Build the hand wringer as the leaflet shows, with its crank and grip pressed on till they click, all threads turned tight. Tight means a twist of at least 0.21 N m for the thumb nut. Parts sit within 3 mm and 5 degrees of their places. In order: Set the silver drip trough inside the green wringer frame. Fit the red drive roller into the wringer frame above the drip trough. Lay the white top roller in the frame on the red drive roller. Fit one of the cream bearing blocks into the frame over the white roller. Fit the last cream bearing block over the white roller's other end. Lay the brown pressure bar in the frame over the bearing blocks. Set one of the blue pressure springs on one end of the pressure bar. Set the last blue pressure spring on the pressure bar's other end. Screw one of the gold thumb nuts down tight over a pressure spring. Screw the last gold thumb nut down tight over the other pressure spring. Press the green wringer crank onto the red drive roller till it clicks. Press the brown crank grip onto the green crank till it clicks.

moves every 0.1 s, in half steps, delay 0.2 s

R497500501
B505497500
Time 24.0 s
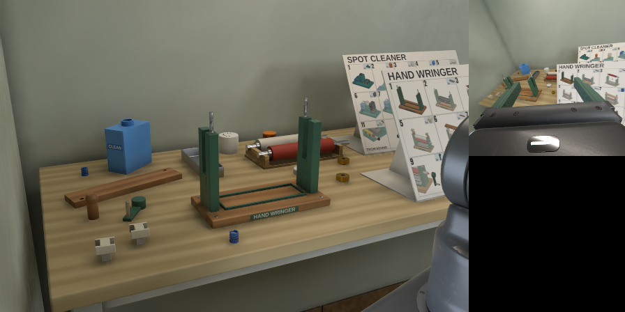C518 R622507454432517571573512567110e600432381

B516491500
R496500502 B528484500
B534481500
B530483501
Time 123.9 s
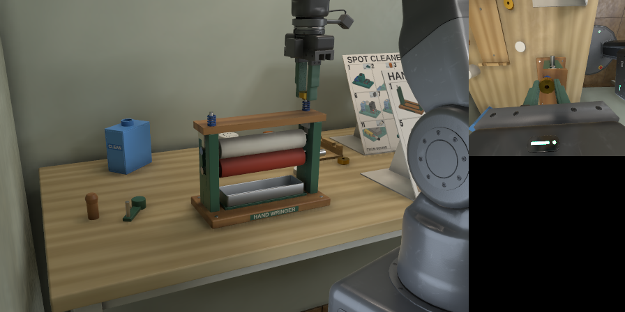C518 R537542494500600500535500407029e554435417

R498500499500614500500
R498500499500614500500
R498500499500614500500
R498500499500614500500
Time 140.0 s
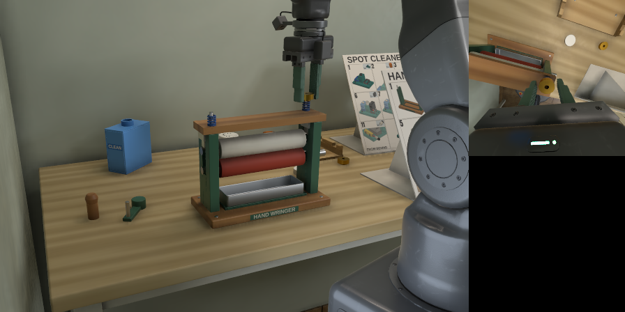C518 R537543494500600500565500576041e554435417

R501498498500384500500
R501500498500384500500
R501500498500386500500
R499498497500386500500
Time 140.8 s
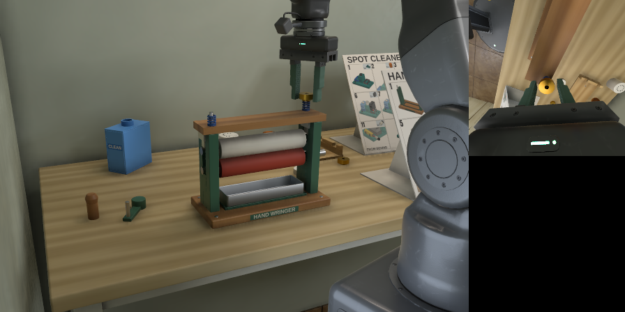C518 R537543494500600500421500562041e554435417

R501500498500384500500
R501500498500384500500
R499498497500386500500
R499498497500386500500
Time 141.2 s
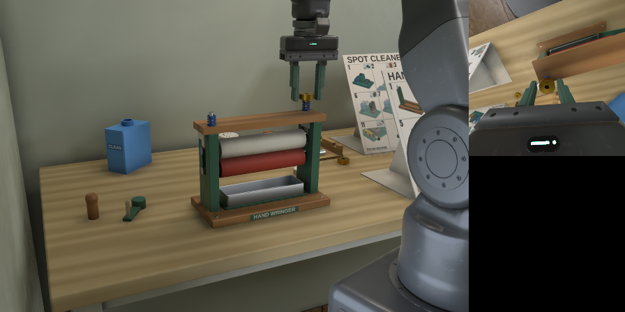C518 R537543494500600500405500470041e554435417

R501498498500386500500
R501500498500386500500
R501500498500386500500
R501498498500384500500
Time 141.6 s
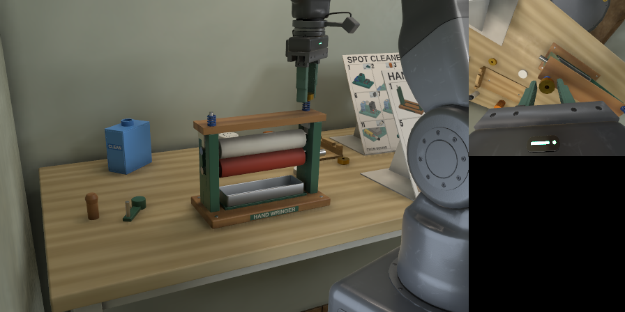C518 R537543494500600500450500413041e554435417

R501498498500384500500
R499498497500386500500
R499500497500386500500
R501500498500394500460
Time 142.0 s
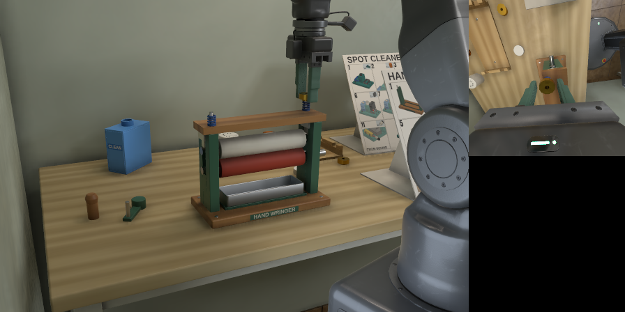C518 R537543494500600500544500410041e554435417

R501500498500434500500
R501498498502476501500
hold
R502498497500500500500
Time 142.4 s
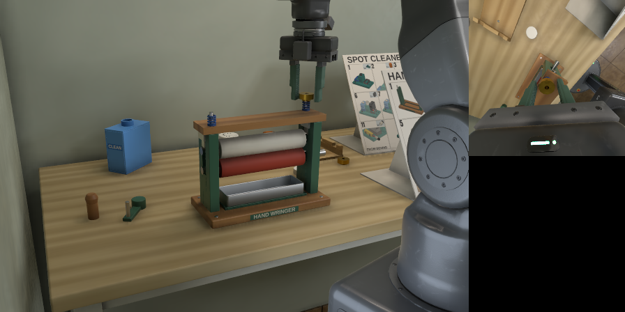C518 R537543494500600500587500452041e554435418

hold
hold
hold
R500498496500548500500
R499498497500596500500
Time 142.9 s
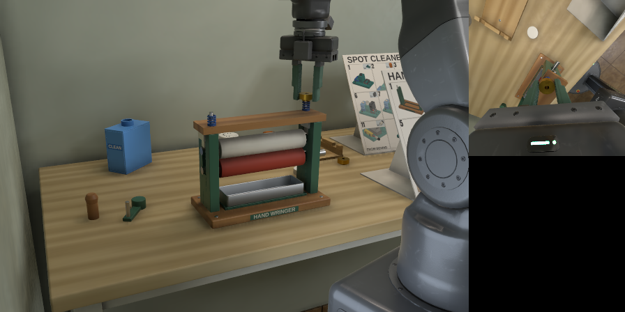C518 R537543494500600500588500452031e554435417

R499498497500614500500
R499498497500614500500
R499498497500614500500
R501498498500614500500
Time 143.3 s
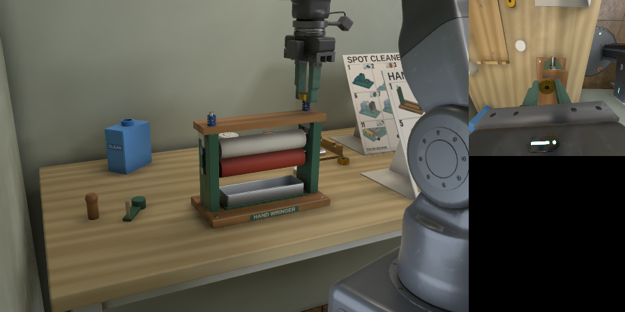C518 R537543494500600500539500408031e554435417

R501498498500614500500
R501498498500616500500
R501498498500616500500
R501498498500614500500
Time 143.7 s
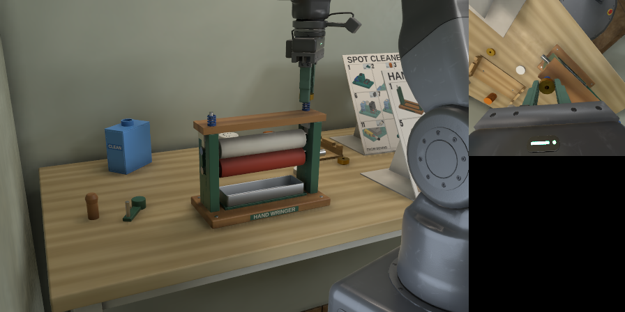C518 R537543494500600500456500410031e554435417

R501498498500614500500
R501498498500616500500
R501498498500616500500
R501498498500614500500
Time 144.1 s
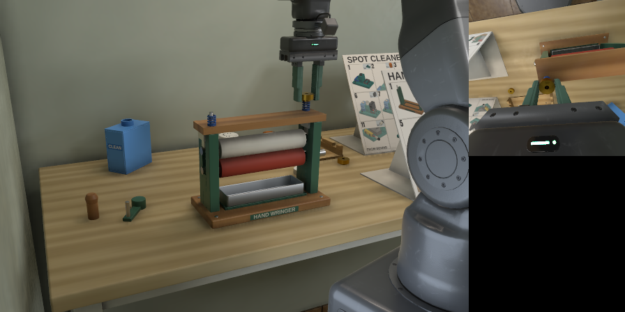C518 R537543494500600500403500475031e554435417

R501498498500614500500
R501498498500614500500
R501498498500616500500
R501498498500616500500
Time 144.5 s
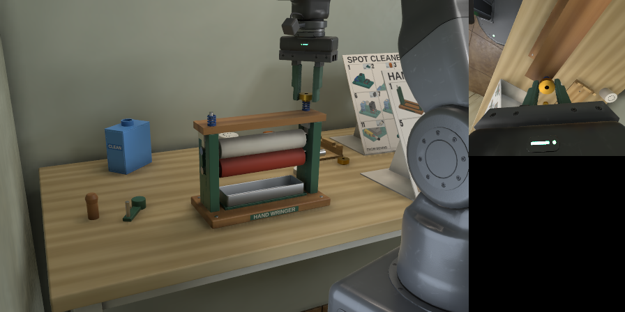C518 R537543494500600500412500548031e554435417

R501498498500614500500
R501498498500614500500
R501498498500614500500
R501498498500614500500
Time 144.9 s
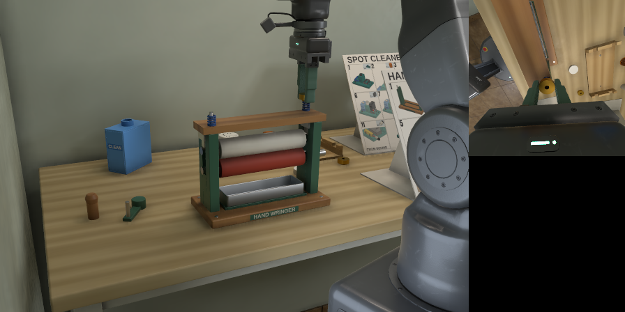C518 R537543494500600500489500599031e554435417

R502498497500616500500
R502498497500608500510
R502498497500568500500
hold
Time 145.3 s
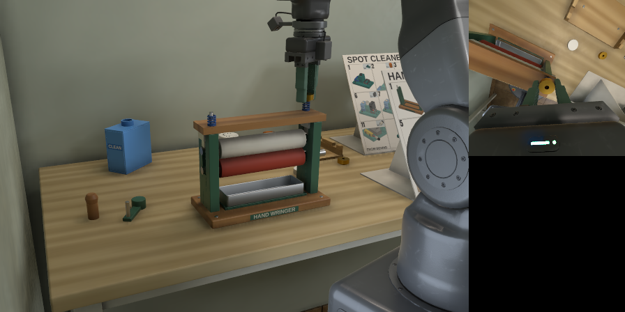C518 R537543494500600500568500573031e554435417

hold
hold
hold
hold
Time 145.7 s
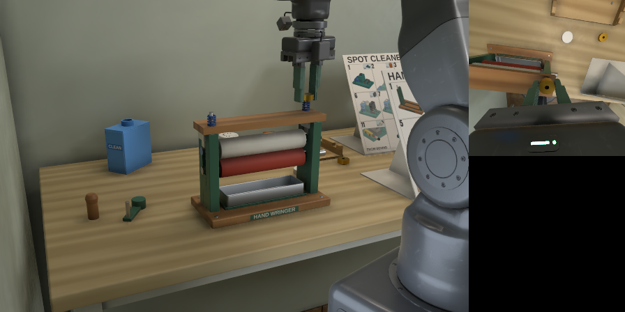C518 R537543494500600500581500558031e554435417

hold
hold
hold
R501500498500452500500
R501500498500406500500
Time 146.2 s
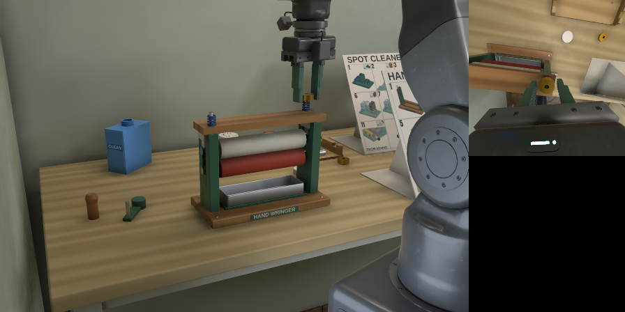C518 R537543494500600500581500559041e554435417

R501498498500388500500
R499498497500386500500
R499498497500384500500
R501498498500384500500
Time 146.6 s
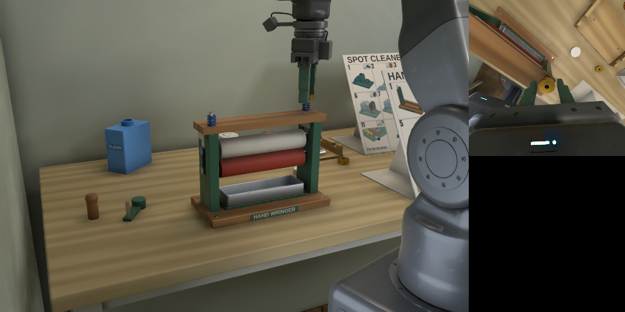C518 R537543494500600500538500593041e554435417

R501498498500386500500
R501500498500386500500
R499500497500386500500
R501498498500386500500
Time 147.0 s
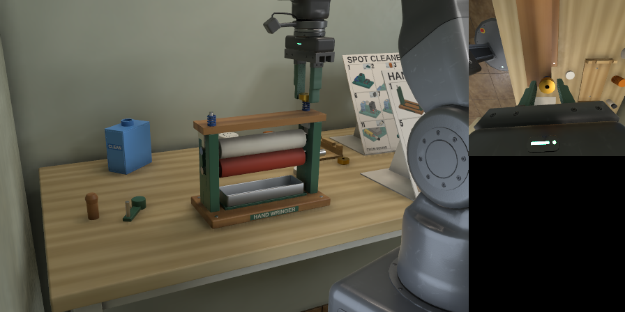C518 R537543494500600500445500584041e554435417

R501498498500386500500
R501498498500386500500
R499500497500384500500
R499500497500384500500
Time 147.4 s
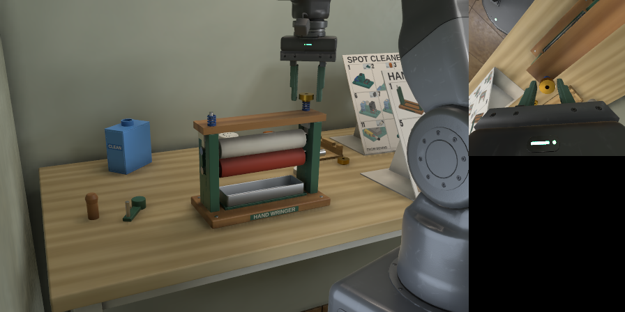C518 R537543494500600500401500513041e554435417

R501498498500386500500
R501498498500386500500
R501498498500386500500
R501498498500386500500
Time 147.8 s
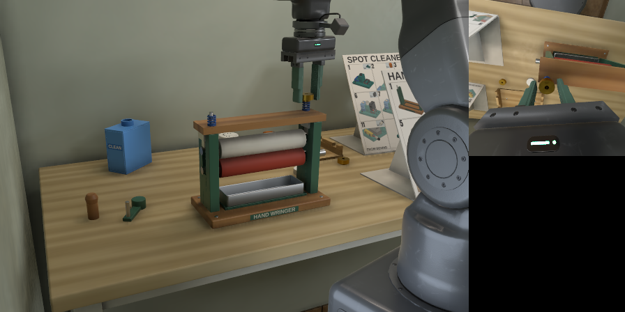C518 R537543494500600500425500433041e554435417

R501498498500386500500
R499500497500384500500
R499500497500384500500
R501500498500386500500
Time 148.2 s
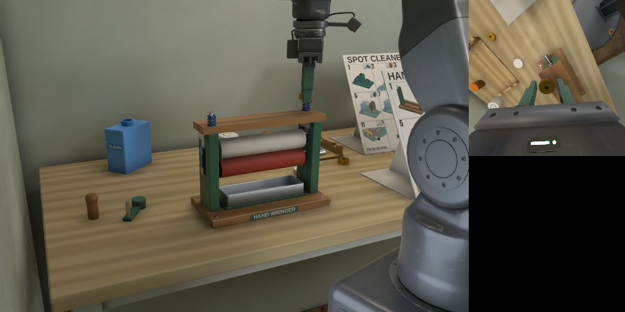C518 R537543494500600500502500400041e554435417

R501498498500386500500
R501498498500394500460
R501498498502432501500
hold
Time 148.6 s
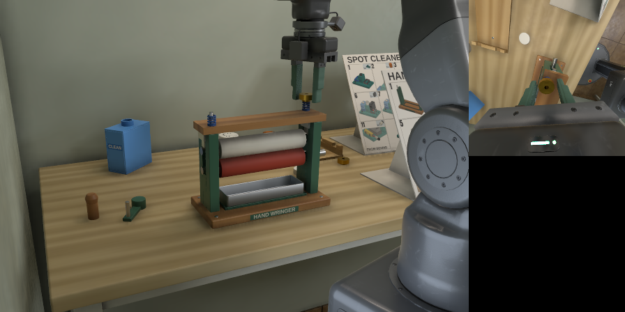C518 R537543494500600499577499436041e554435418

hold
hold
hold
hold
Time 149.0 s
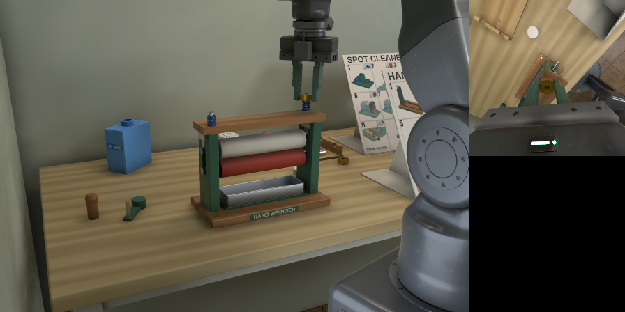C518 R537543494500600500588500452029e554435417

hold
R501500498500548500500
R501498498500596500500
R501498498500612500500
R501498498500614500500
R501498498500614500500
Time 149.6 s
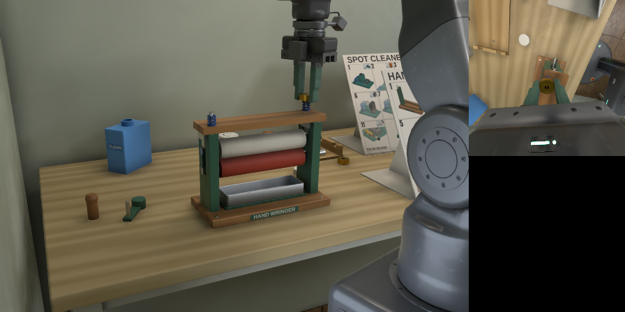C518 R537543494500600500558500418029e554435417

R501498498500614500500
R501498498500616500500
R501498498500616500500
R501498498500614500500
